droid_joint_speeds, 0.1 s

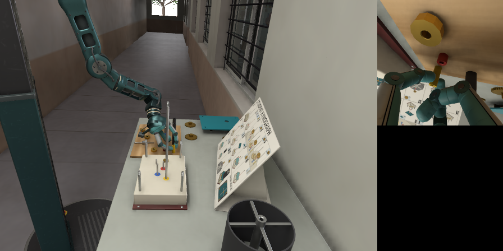R joints 6 7 56 -49 -82 -5, 403 -186 36, 39 -51 -76, 85 52 8, 15, tips 0 -18 145, -18 -11 99, -7 4 153. Torso joints 809. Base. Camera -30 -979 586, 48 76 -44, 86 -51 6

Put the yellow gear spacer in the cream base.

[0.00, 0.01, -0.01, 0.00, 0.00, 0.01, 1.00, 0.000, 0.000, 0.000, 0.000, 0.000, 0.000, 0.000, 0.000, 0.000, 0.000, 0.000, 0.000, 0.00]
